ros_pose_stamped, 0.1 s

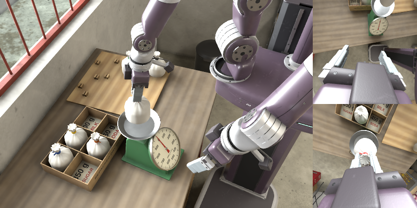R 237 -439 1132, 8 -12 -99, -82 -58 0, 30. L 391 -147 1198, -10 -46 -88, -98 21 0, 94. Base. Camera 819 -62 1862, -59 -31 -75, -46 89 -1
right_pose: {position: {x: 0.2373, y: -0.4387, z: 1.1320}, orientation: {x: 0.886, y: -0.458, z: 0.064, w: 0.034}}
right_gripper: {position: 0.0297}
left_pose: {position: {x: 0.3911, y: -0.1473, z: 1.1978}, orientation: {x: 0.610, y: -0.755, z: 0.151, w: 0.189}}
left_gripper: {position: 0.0940}
base: {forward: 0.0000, left: 0.0000, turn_left: 0.000}

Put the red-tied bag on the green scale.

right_pose: {position: {x: 0.2474, y: -0.4366, z: 1.1026}, orientation: {x: 0.892, y: -0.445, z: 0.065, w: 0.034}}
right_gripper: {position: 0.0001}
left_pose: {position: {x: 0.3915, y: -0.1484, z: 1.1975}, orientation: {x: 0.610, y: -0.755, z: 0.150, w: 0.189}}
